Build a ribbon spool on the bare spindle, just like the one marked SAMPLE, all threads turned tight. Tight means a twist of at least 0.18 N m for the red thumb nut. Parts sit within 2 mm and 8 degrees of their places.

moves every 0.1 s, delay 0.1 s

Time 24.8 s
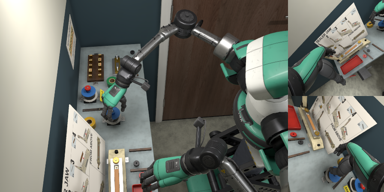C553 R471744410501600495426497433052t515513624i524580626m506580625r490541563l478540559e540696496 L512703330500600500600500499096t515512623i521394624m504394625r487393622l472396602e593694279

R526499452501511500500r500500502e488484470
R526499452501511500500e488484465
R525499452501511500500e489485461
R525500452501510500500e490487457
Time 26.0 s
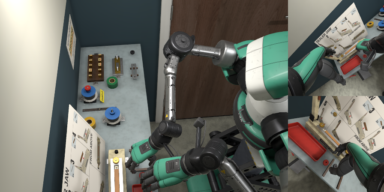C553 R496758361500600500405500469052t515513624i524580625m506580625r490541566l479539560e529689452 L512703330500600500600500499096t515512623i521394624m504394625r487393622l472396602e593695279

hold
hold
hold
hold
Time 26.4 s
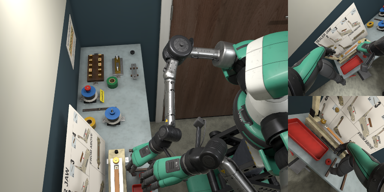C553 R496763361500600500405500470052t515513624i524580625m506580625r490541566l479539560e529692451 L512703330500600500600500499096t515512623i521394624m504394625r487393622l472396602e593695279

R500509500t500503500i500497500m500497500
R501518499t500505500i500495500m500495500
R501523498i500495500m500495500
R501520497t500504500i500495500m500495500
R500517498t500504500i500495500m500495500
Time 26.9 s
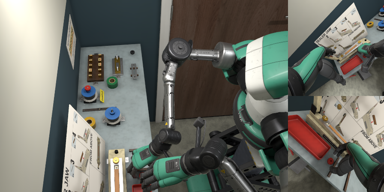C553 R496768360500600500405500470043t515517624i524575626m506575625r490541566l479539560e528695450 L512703330500600500600500499096t515512623i521394624m504394625r487393622l472396602e593695279

R499513499i500494500m500495500e500503496
R499507500t499504500i500494500m500495500e500501497
Rt499504500i500494500m500495500
Rt500504500i500494500m500495500
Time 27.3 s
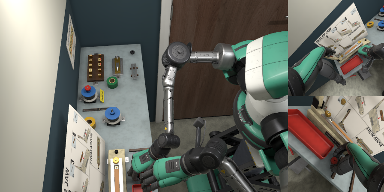C553 R496774359500600500405500470033t515521624i524568626m506569625r490541566l479539560e528697448 L512703330500600500600500499096t515512623i521394624m504394625r487393622l472396602e593695279

Rt500504500i500494500m500495500
Rt500504500i500494500m500495500
Rt500499500i499499500m500495500
Rt500504499i499497499m500499499
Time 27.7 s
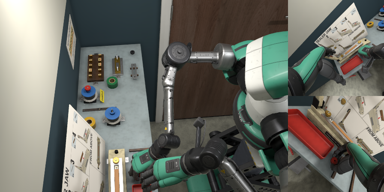C553 R496774359500600500405500470024t515525625i524562626m506563625r490541566l479539560e528697448 L512703330500600500600500499096t515512623i521394624m504394625r487393622l472396602e593695279

Rt501512497i499494498m500497498r500500499l500501498
Rt502520495i499491497m500494497r500500497l501500497
R500498500t501515497i499492498m500495498l501500497
R500487500500499500500t501514497m500494498r500500497l501501497
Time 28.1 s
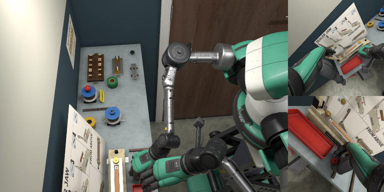C553 R496774359500600500405500470021t515526624i524562626m506562625r490541564l479539558e528697448 L512703330500600500600500499096t515512623i521394624m504394625r487393622l472396602e593695279

R500474501500497500500i498491497r500500497l501501497
R499460503500493500500e503481515
R497452506500490500500r500501497l500500498e504478519
R492453517500487500500t501515496l500500498e504481530
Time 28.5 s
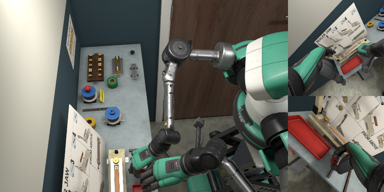C553 R496765360500600500406500466021t515526624i524561626m507562625r490541561l479540555e528693451 L512703330500600500600500499096t515512623i521394624m504394625r487393622l472396602e593695279

R486463528500485500500r500501497l500500498e503489539
R480476538500483500500t502517495i498491497m499493497l500501498e504497547
R477489543500482500500t502518495i498490497r500501498e505505547
R477496546500482499500t502519495m499492497e507512548
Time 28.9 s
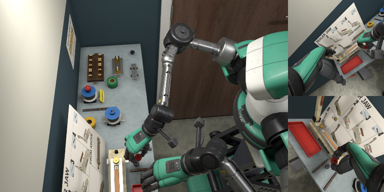C553 R491749370499600500415500447021t515526624i524561626m506562625r490542557l479540552e530688466 L512703330500600500600500499096t515512623i521394624m504394625r487393622l472396602e594695279

R476499547500482500500t502520494i498489496r500501499l500501499e508515543
R475500548500481500500e509516538
R476501548500481500500t501519494e509516532
R476500547500482500500e509516527
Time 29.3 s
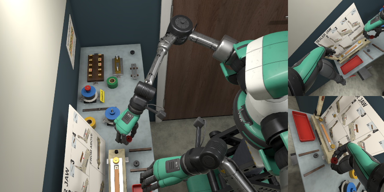C553 R481749389500600500431500427020t515527624i524561626m505562625r490543556l478542551e534693484 L512703330499600500600501499096t515512623i521394624m504394625r487393622l472396602e594695279

R476500547501482500500
R476500548501481500500
R476501547501481500500
R477500545500482500500
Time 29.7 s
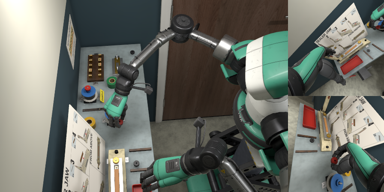C553 R472749408500600500452500412020t515527624i524562626m505562625r490543556l478542551e537700493 L512703330500600500600500499096t515512623i521394624m504394625r487393622l472396602e593695279

R479500541500484500500
R484500532500488500500e499505498
R490500520501492501500e497500496
R496499509501496501500
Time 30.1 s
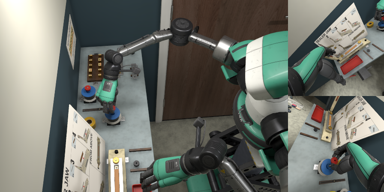C553 R463749424500600499473499404020t515527624i524562626m505562625r490543556l478542551e537705494 L512703330500600500600500499096t515512623i521394624m504394625r487393622l472396602e593695279

hold
hold
hold
R501506499499500499500
R501512499497500498500
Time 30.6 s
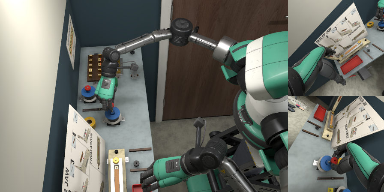C553 R462749427500600500476500403020t515527624i524562626m505562625r490543556l478542551e537704494 L512703330500600500600500499096t515512623i521394624m504394625r487393622l472396602e593695279

R501514499
R500512500
R500511500
R500510500
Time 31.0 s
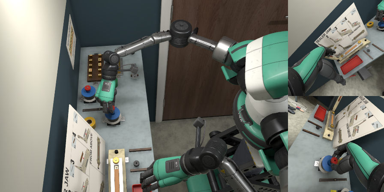C553 R462754426502600497476498403020t515527624i524561626m505562625r490543556l478542551e537707494 L512703330500600500600500499096t515512623i521394624m504394625r487393622l472396602e593695279

R500507500
hold
Rt500519494
hold
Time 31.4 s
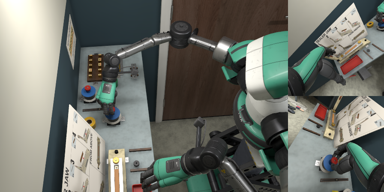C553 R463756426501600497476498403020t515527624i524561625m505561625r490543556l478542551e537708494 L512703330500600500600500499096t515512623i521394624m504394625r487393622l472396602e593695279

R499501500500501500500t500515496i499492497m500494497
R499501500500506500500t500505499i500497499m500498499
R499501500500511500500t500499500i500501500m500501500
R500501500500510500500t500499500i499502500m500502500
Rt500499500i499502500m500502500
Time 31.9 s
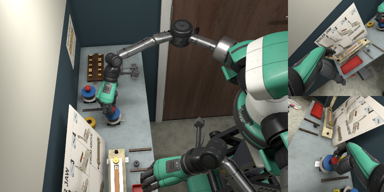C553 R462756426501600497467498406023t514525624i524562625m505563625r490543556l478542551e538708495 L512703330500600500600500499096t515512623i521394624m504394625r487393622l472396602e593695279

Rt501499500i500502500m500502500
Rt501496500i500506500m500506500r500499501l500499501
Ri500506500r500497503
R499499502500499500500t500498500m501505500r500498506l501498505
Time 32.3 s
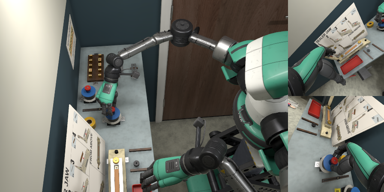C553 R462757426501600497465498406028t515523624i524566625m505566625r490542556l478542551e538708496 L512703330500600500600500499096t515512623i521394624m504394625r487393622l472396602e593695279

R490498511502493501500t500501500l501499504
R482497516503488501500t500503500r500500503l501498504
R482498499502491501500r500500502l501499503e487497475
R491499479r500500502
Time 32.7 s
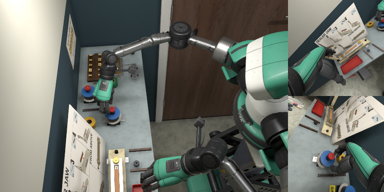C553 R458756430500600499475500403034t515522624i524571626m506571625r490540562l479539556e536708493 L512703330500600500600500499096t515512623i521394624m504394625r487393622l472396602e593695279

R517499473r500500502l500500502
R540499483r500500502
R539499506r500500502l500500501
R523499521t512507501l500500501
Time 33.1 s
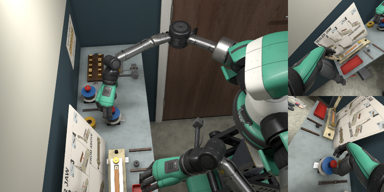C553 R465756423500600500476500403040t508516624i523570625m506571625r490540565l479539559e536707493 L511703330500600500600500498096t515512623i521394624m504394625r487393622l472396602e593694279

R486499526500500500500t505505500e499500500
R461501516t501501500e484500474
R461502496t499500500m499493499
R480502480
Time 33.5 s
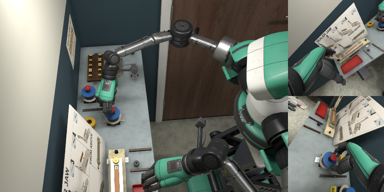C553 R462755429500600500477500403036t516524624i525575626m507574626r490540566l479539559e537707494 L513702329499600500600501499096t515512623i521394624m504394625r487393622l472396602e594695279

R515500475m500499500
R540498484
R539498505
R522498519t510507500e517497526
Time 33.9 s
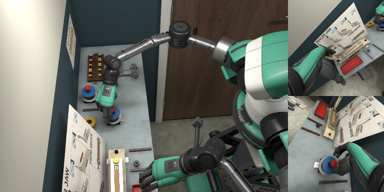C553 R465756423500600500476500403038t509517625i523570625m506570625r490540566l479539559e536707493 L511703330500600500600500498096t515512623i521394624m504394625r487393622l472396602e593694279

R485499525e501499501
R460501517t501501500e483502474
R460502497t499500500e479503464
R480501480e485500472
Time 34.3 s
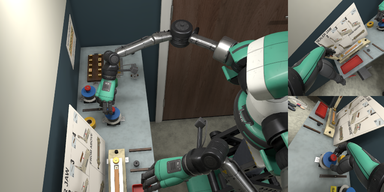C553 R459756430500600500477500403035t516523624i524574626m507572625r490540566l479539559e537707494 L512703329499600500600501499096t515512623i521394624m504394625r487393622l472396602e594695279

R515499474e501497501
R540498484e515494527
R540498506
R522499520t511507500
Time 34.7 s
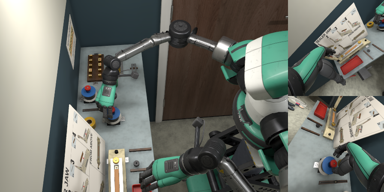C553 R462756424499600501476501403038t506517624i523570625m507570625r490540566l479539559e536706493 L511703330500600500600500498096t515512623i521394624m504394625r487393622l472396602e593694279

R485500525t504504500
R460501516t501501500
R461502497t499500500
R481502480m499496499
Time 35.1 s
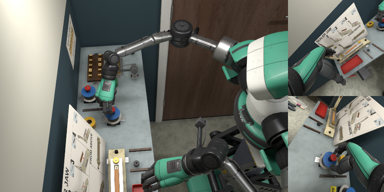C553 R459756430500600500477500403035t516523625i524574626m507572625r490540566l479539559e537707494 L512703329499600500600501499096t515512623i521394624m504394625r487393622l472396602e594694279

R515500474m500499500e499496500
R539498484e514493526
R539498506m500501500
R522498520t511507500
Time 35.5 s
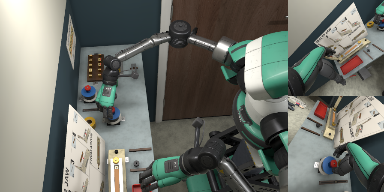C553 R465756423500600501476500403039t508517625i523570625m507570625r490540566l479539559e536706493 L511703330500600500600500498096t515512623i521394624m504394625r487393622l472396602e593695279

R486500525
R460501516t501501500
R460502497t499500500m499494499
R480502480
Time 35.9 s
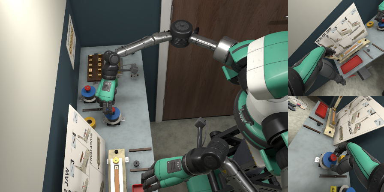C553 R459756430500600500477500403035t516523624i524574626m506572625r490540566l479539559e537707494 L512703329499600500600501499096t515512623i521394624m504394625r487393622l472396602e594694279

R515500474m500499500e500494501
R540498484e514492527
R540498506e521496536
R522498520t511507500e517500526
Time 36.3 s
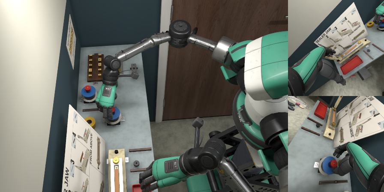C553 R462757424499600501476501403039t506517624i523570625m506570625r490540566l479539559e536706493 L511703330500600500600500499096t515512623i521394624m504394625r487393622l472396602e593695279

R485499525e500502500
R460502516t501501500e484504474
R460502497t499500500
R480502480m499496499
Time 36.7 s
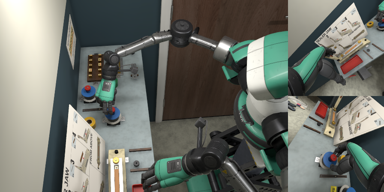C553 R459756430500600500477500403035t516523624i524574626m507572625r490540566l479539559e537707494 L512703329499600500600501499096t515512623i521394624m504394625r487393622l472396602e594695279

R515500474m500499500
R540498484
R540498506e520495535
R522498520t511507500e515498525
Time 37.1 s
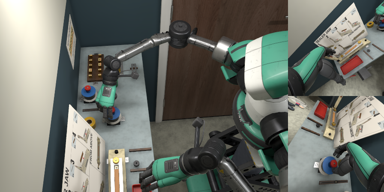C553 R465757423500600501476500403039t509517624i523570625m506570625r490540566l479539559e536707493 L511703330500600500600500498096t515512623i521394624m504394625r487393622l472396602e593695279

R485499525t504504500e500501500
R460501516t501501500e485504475
R460502497t499500500e479502464
R480502480e485500472
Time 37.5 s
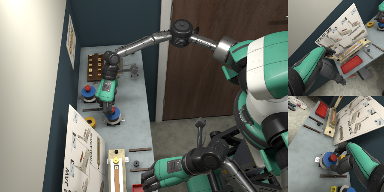C553 R459756430500600500477500403034t516523624i524574626m507571626r490540566l479539559e537707494 L512703329499600500600501499096t515512623i521394624m504394625r487393622l472396602e594694279

R515499474
R540497484
R539498506
R522499520t511507501
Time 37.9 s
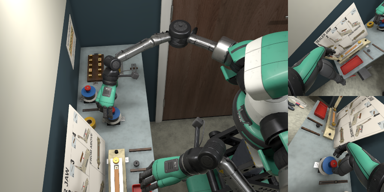C553 R465757423500600500476500403039t509517624i523570625m506570625r490540566l479539559e536706493 L511703330500600500600500498096t515512623i521394624m504394625r487393622l472396602e593695279

R485499525t504504500
R460501516t501501500e484502474
R460502497e480500464
R480502480t499500500e486498472
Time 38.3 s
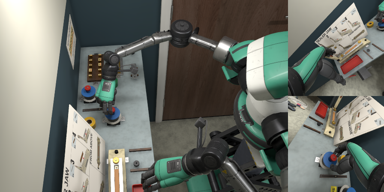C553 R459756430500600500477500403034t516523624i524574626m507571626r490540566l479539559e537707494 L512703329499600500600501499096t515512623i521394624m504394625r487393622l472396602e594695279

R515500474
R540498484
R539498506
R522499520t511507500
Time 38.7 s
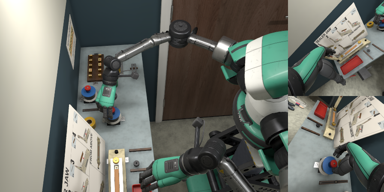C553 R462757423499600501476501403038t505517624i523570625m506570625r490540566l479539559e536706493 L511703330500600500600500498096t515512623i521394624m504394625r487393622l472396602e593694279

R485499525
R461501516t501501500e483502474
R461502497e478500464
R480501480e485499472
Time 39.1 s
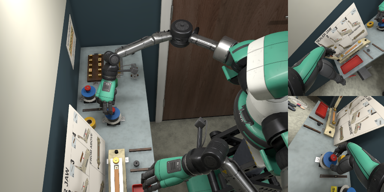C553 R459756430500600500477500403034t516523624i524574626m507571626r490540566l479539559e537707494 L512703329499600500600501499096t515512623i521394624m504394625r487393622l472396602e594694279

R514499475e500497500
R537498483e513494524
R527499501
R503499511t510507500
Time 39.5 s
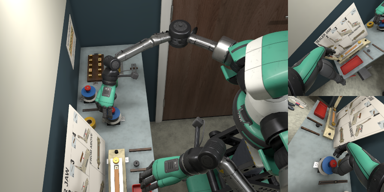C553 R464757423499600501476500403040t508516625i523570625m506570625r490540566l479539559e536706492 L511703330500600500600500498096t515512623i521394624m504394625r487393622l472396602e593694279

R489499512t506507499
Rt501502500
Rt499500500
hold
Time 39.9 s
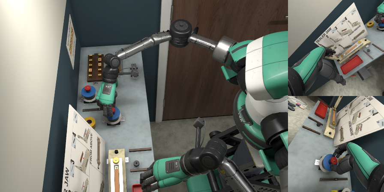C553 R462757426500600500476500403032t517524624i523570625m506570625r490540566l479539559e537706494 L511703329500600500600500499096t515512623i521394624m504394625r487393622l472396602e594695279

hold
hold
R490500510
R482500516
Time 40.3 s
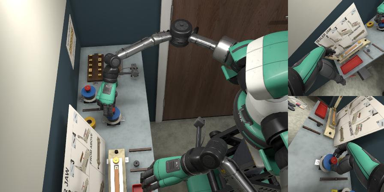C553 R462757427500600500476500403032t515524624i523570625m506570625r490540566l479539559e537706494 L512703330500600500600500499096t515512623i521394624m504394625r487393622l472396602e594694279

R482500501
R492500480
R517499473e501495502
R539499483500500500500e514493526
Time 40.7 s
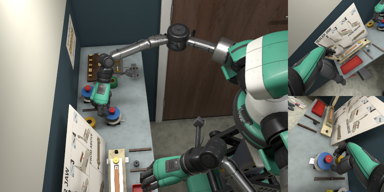C553 R457757425500600500476500403032t515524624i523570625m506570625r490540566l479539559e534707488 L512703330500600500600500499096t515512623i521394624m504394625r487393622l472396602e593695279

R539498505e519496534
R523499520t512508500e516500526
R486499526t505505500e502502502
R460500517t501501500e485504475
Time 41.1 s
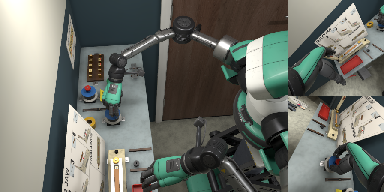C553 R468756428500600500476500403033t516523624i523570625m507572626r490540566l479539559e540705498 L512702330499600500600501499096t515512623i521394624m504394625r487393622l472396602e593695279

R460501497t499500500e480503464
R480502480e485501472
R515500474e502495502
R538499483
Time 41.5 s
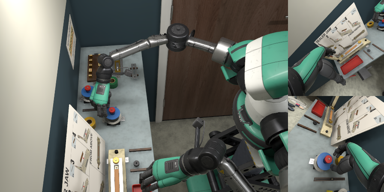C553 R456757426501600500477500403032t516524624i524571626m506570625r490540566l479539559e534706488 L511703330500600500600500499096t515512623i521394624m504394625r487393622l472396602e594694279

R527497501
R503498511t511507500
R489499512t507507500
Rt501502500
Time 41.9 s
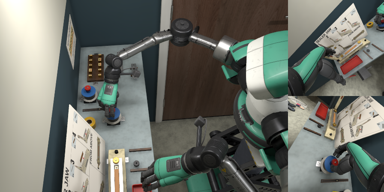C553 R464756425499600500476500403033t514522624i523570625m506570625r490540566l479539559e537705494 L512702330499600500600501499096t515512623i521394624m504394625r487393622l472396602e593694279

Rt499500500
hold
hold
hold
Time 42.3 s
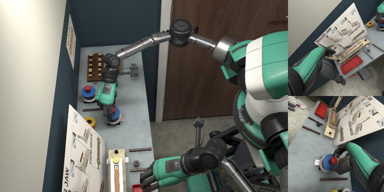C553 R462757426500600500476500403032t515524624i523570625m506570625r490540566l479539559e537706493 L512703330500600500600500499096t515512623i521394624m504394625r487393622l472396602e593695279

hold
R500499500
hold
hold
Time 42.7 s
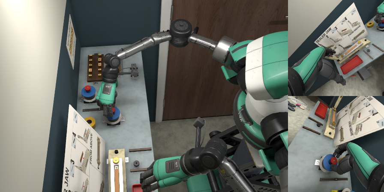C553 R462756426500600500476500403032t515523624i523570625m506570625r490540566l479539559e537706493 L512703330500600500600500499096t515512623i521394624m504394625r487393622l472396602e593695279

R501500500
hold
Rt500505500i500495500m500495500
hold
Rt500502500i500495500m500495500
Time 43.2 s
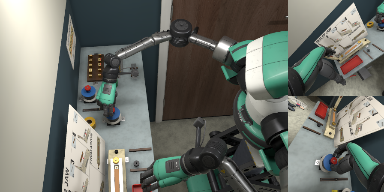C553 R462756426500600500476500403028t515525625i523568626m506567625r490540566l479539559e537706494 L512703330500600500600500499096t515512623i521394624m504394625r487393622l472396602e593695279

Rt500499500i500495500m500495500
Ri500495500m500495500
Ri500499500m500494500
Rt501514497i499495498m500496498r500500499l500501499
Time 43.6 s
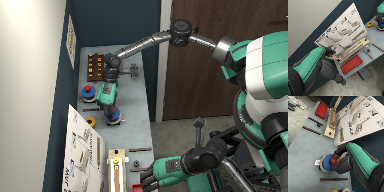C553 R462756426500600500476500403024t515524625i524563626m506562626r490540566l479539559e537706494 L512703330500600500600500499096t515512623i521394624m504394625r487393622l472396602e593695279

Rt502527492i498490496m499491495r500500497l501501498
Rt502527491i499489496m499491494l501500497
Rt503523492m499491495r500500497l501500497
R500499500500509500500t503523492m500490495r500500497
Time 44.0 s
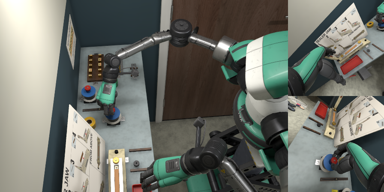C553 R463757427500600500476500403020t515528624i524562625m506562625r490540563l479539557e537706494 L512703330500600500600500499096t515512623i521394624m504394625r487393622l472396602e593695279

R500499500500525500500r500500497l500500498
R500498500500538500500t503524492i497489496r500500497l500500498
R500498500500543501500t504525492m499489495r500500497l500500498e512479514
R500498499499544501500i497488496m499488495l500501498
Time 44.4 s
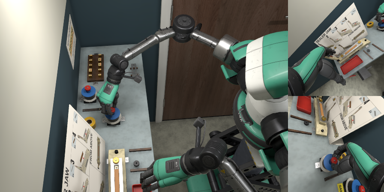C553 R463757427500600500443501418020t513528624i524562625m507563625r491540560l479539554e540703498 L512703330500600500600500499096t515512623i521394624m504394625r487393622l472396602e593695279

R500498499499544500500t506526491r499501498l500501498
R500499499499543500500t507527491m499487495
R500499499500544500500t509530489i498486495m499485493l500501499e495484488
R500498499500544500500t511531488i498486495m499484493r500501499
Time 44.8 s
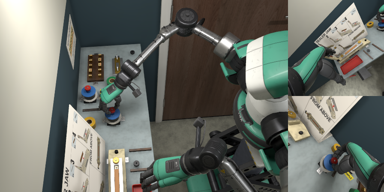C553 R463757427500600500406500465019t510528624i524561625m506563625r490541557l479540552e542696499 L512703330500600500600500499096t515512623i521394624m504394625r487393622l472396602e594694279

R500498499500544499500l500501499
R500498500500538499500m499483492r500501499e488492476
R500499500500528500500t512530488r500502499
R501499500501519500500
